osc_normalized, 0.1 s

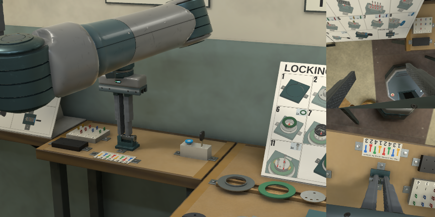R 689 -133 55, 2 0 -100, 9 100 0, 13. L 613 272 306, 0 0 -100, 0 -100 0, 128. Camera -635 -754 590, 89 34 -31, 35 -94 -2

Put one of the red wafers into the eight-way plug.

[0.011, 0.061, 0.022, 0.000, 0.000, 0.000, 0.80, 0.000, 0.000, 0.000, 0.000, 0.000, 0.000, -1.00]
